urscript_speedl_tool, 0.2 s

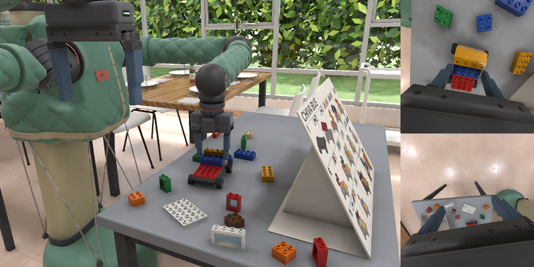R -148 89 449, 0 100 0, -95 0 33, 107. L 27 345 828, 0 100 0, 94 0 -33, 67. Base. Camera 1154, -1 32 95, 100 2 0

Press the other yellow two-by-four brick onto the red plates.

speedl(in_tool([0.000, 0.000, 0.000, 0.00, 0.00, 0.00]), a=5) # right
rq_move(6) # right
speedl(in_tool([0.001, -0.002, -0.002, 0.00, 0.00, 0.00]), a=5) # left
rq_move(99) # left
set_base([0.000, 0.000, 0.00])
